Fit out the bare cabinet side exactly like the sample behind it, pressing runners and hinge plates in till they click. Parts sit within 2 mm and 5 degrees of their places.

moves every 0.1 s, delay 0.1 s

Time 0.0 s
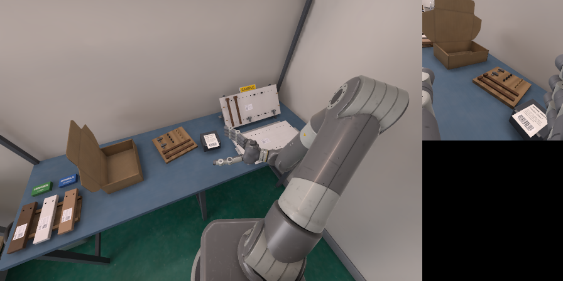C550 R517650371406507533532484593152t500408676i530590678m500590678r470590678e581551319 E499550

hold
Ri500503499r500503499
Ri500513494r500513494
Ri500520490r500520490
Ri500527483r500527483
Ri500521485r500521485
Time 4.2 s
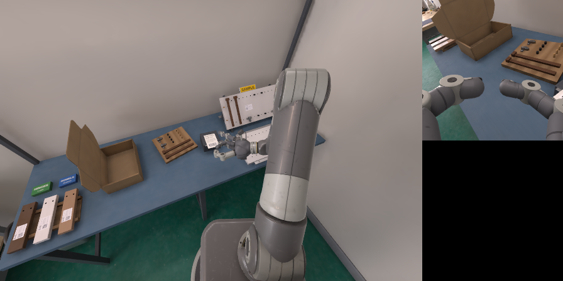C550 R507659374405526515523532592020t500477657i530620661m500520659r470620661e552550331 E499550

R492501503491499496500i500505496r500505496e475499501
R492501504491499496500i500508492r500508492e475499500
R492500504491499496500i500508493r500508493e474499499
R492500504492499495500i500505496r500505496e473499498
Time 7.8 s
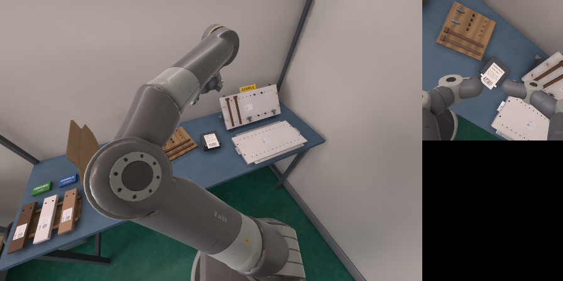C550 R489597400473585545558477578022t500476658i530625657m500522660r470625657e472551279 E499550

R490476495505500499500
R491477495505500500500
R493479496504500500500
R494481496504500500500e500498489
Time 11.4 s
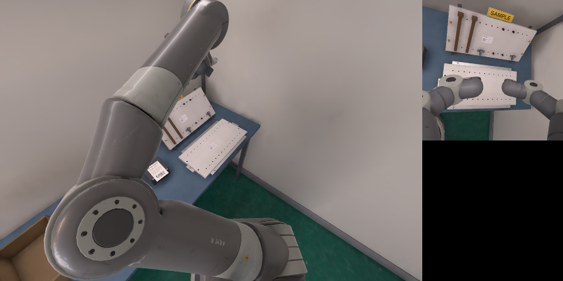C550 R481576396475578558558464573022t500476658i530625657m500522660r470625657e470552263 E499550

B557500500
B552500500
B543500500
B531500500
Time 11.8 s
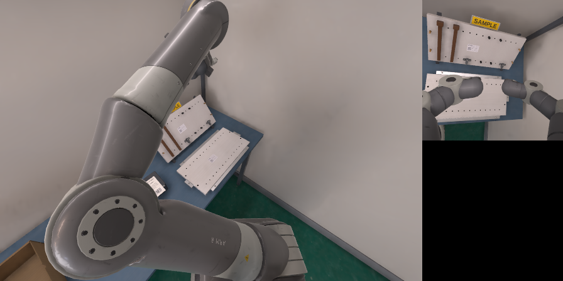C550 R481577396475578557558465573022t500476658i530625657m500522660r470625657e470552263 E499550

B518500500
B505500502
B499500507
R500499497500500500500 B499500516
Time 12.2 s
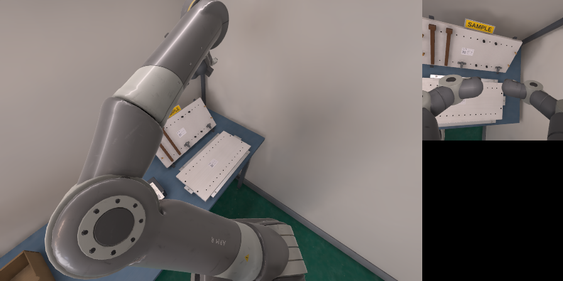C550 R481577396475578557558465573022t500476658i530625657m500522660r470625657e470551266 E499550

B500500527
R499501501 B500500536
B500500543
R499499498 B500500550
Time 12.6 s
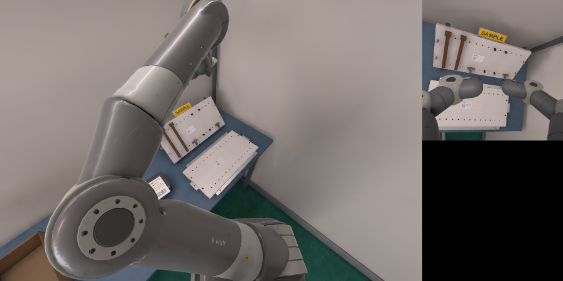C550 R481577396475578557558465573022t500476658i530625657m500522660r470625657e470551267 E499550

B500500557
B500500564
B500500569
B500500573
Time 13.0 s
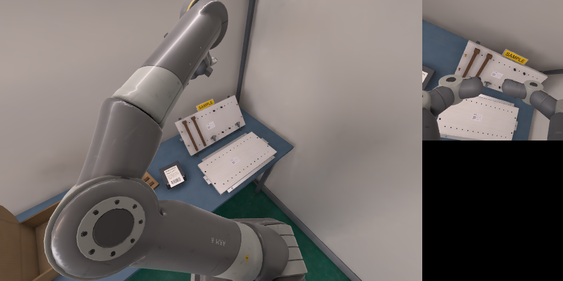C550 R481577396475578557558465573022t500476658i530625657m500522660r470625657e470552268 E499550

R500500500 B500500576
B500500578
B500500580
B500500581
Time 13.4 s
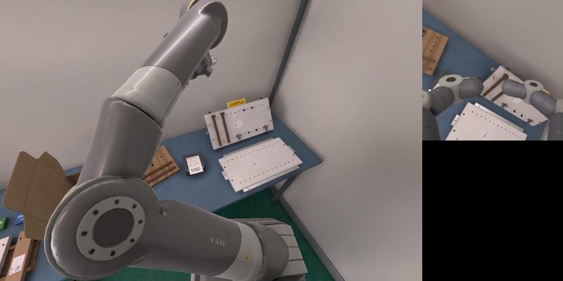C550 R481577396475578557558465573022t500476658i530625657m500522660r470625657e470552268 E499550

B500500580
B500500577
B500500574
B500500570
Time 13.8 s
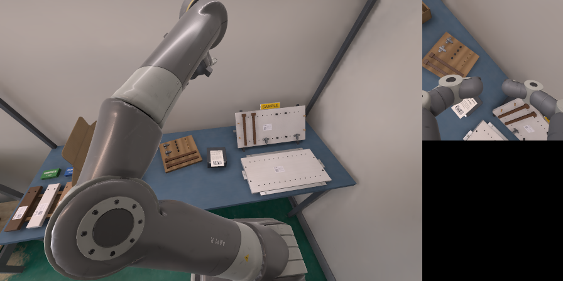C550 R481577396475578557558465573022t500476658i530625657m500522660r470625657e470552268 E499550

B500500565
B500500559
B500500552
B500500544
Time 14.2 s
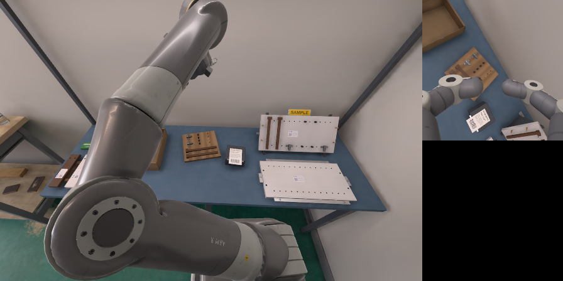C550 R481577396475578557558465573022t500476658i530625657m500522660r470625657e470552268 E499550

B500500537
B500500528
R502500500 B500500519
R502500501 B500500510
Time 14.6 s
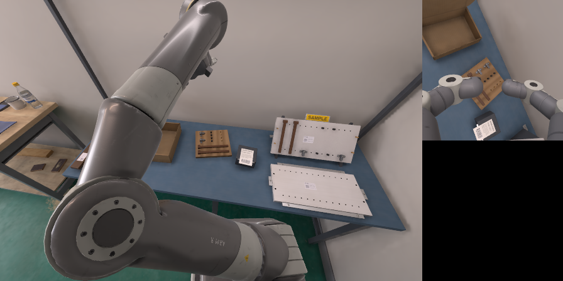C550 R481577396475578557558465573022t500476658i530625657m500522660r470625657e470552267 E499550

hold
hold
hold
hold
E491501
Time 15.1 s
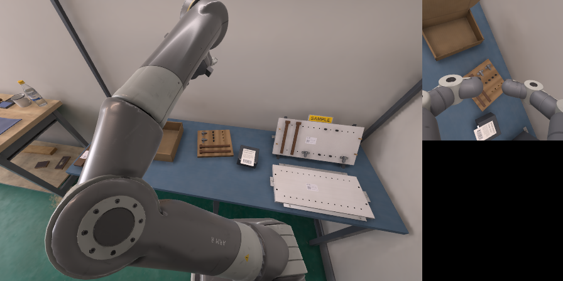C550 R481577396475578557558465573022t500476658i530625657m500522660r470625657e470551266 E499550

E468504
E440508
E422511
E425511
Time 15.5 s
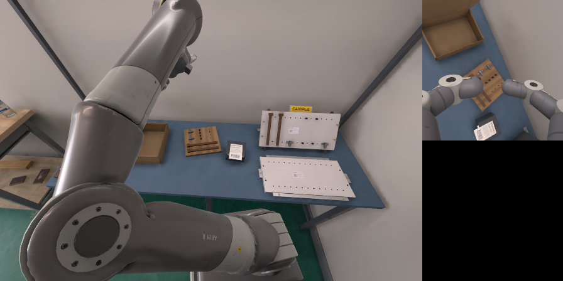C551 R456576391466578553546465582022t500476658i530625657m500522660r470625657e465551261 E490551

E450507
hold
hold
hold
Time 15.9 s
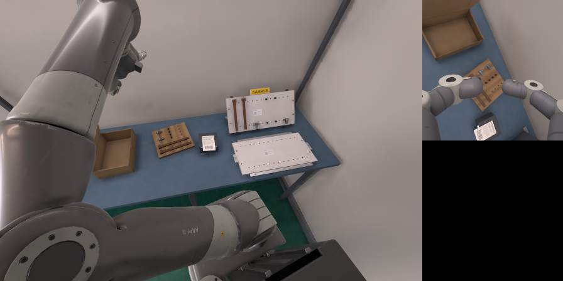C552 R423576378456578544527465589022t500476658i530625657m500522660r470625657e459551253 E478553

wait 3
R500500500
R500504500e500504500
R500510500e500510500
R500517500e500517500
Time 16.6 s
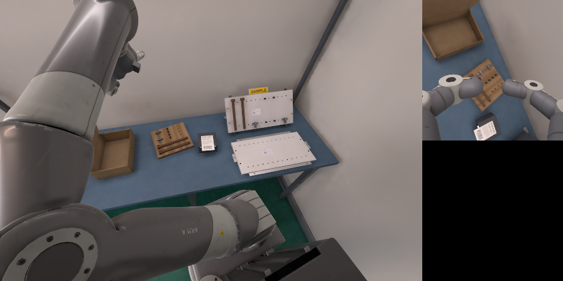C553 R422576378456578544527465590022t500476658i530625657m500522660r470625657e459551253 E477553

R500522500e499521499
R500525500e499522498
R500523500e500521499
R501521500e500521500
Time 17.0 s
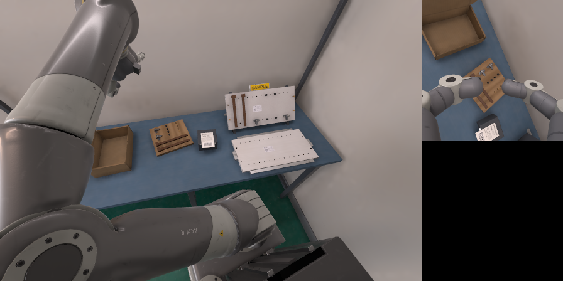C553 R422577377456578544527465590022t500476658i530625657m500522660r470625657e459551252 E477553

R501520500e500521500
R500521500e500521500
R500521500e500521500
R500520500e500521500
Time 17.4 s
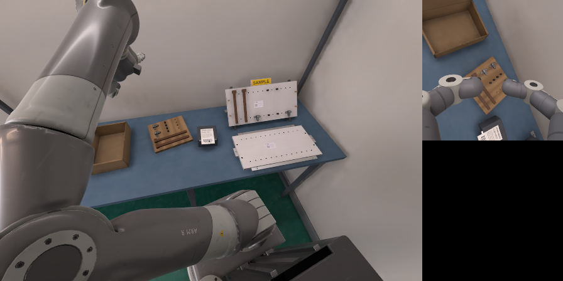C553 R422578377456578544527465590022t500476658i530625657m500522660r470625657e459551252 E477553

R501520500e500520500
R501519500e500520500
R500517500e501519501
R500511500e502516502
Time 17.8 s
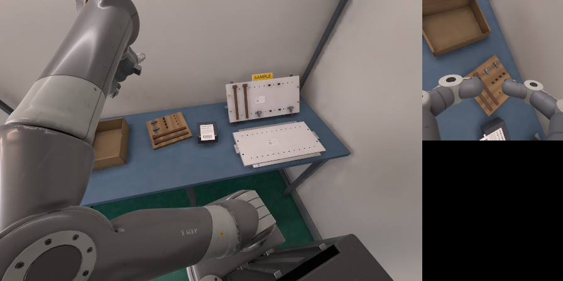C553 R422578377456578544527465590022t500476658i530625657m500522660r470625657e459551252 E477553

R500505500
hold
hold
hold
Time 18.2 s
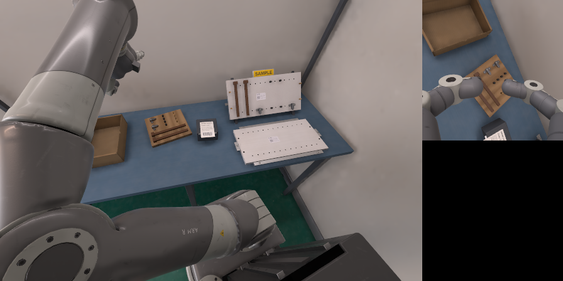C553 R422576377456578544527465590022t500476658i530625657m500522660r470625657e459551253 E477553

R500500500
R501501500
R502506502500499498500
R503514504499498496500
R506527508499496494500
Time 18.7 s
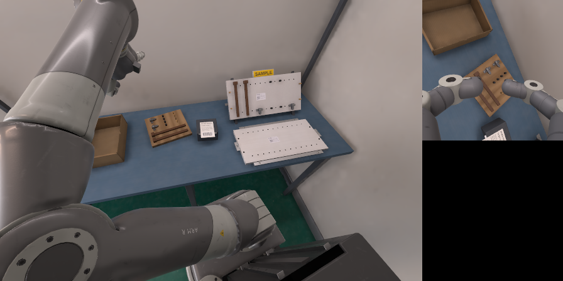C553 R422577378456579544526464590022t500476658i530625657m500522660r470625657e459551253 E477553

R510538511499493491500
R512545513498492490500
R512548513497492489500
R512550513497492489500e491504522
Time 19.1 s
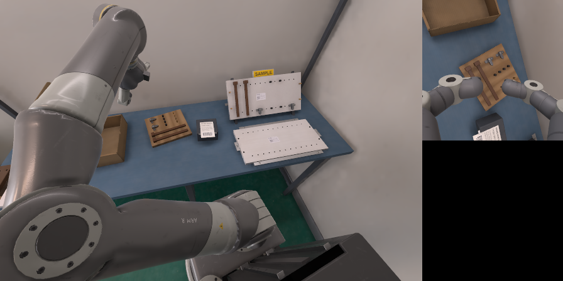C553 R426592382462584538513464592022t500476658i530625657m500522660r470625657e459550258 E477553

R512550513497491489500e489507523
R511549513497491489500
R511549513497492490500
R512549513497492490500
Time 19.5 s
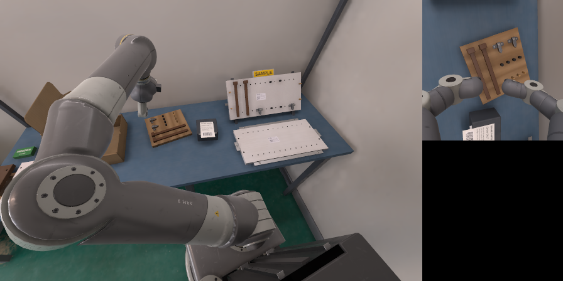C553 R431615387473592529494468595022t500476658i530625657m500522660r470625657e455552269 E477553

R512549513496491490500e488514528
R511549513496491491500e487517529
R511551513496492492500e487519529
R511550512496492492500e488520529
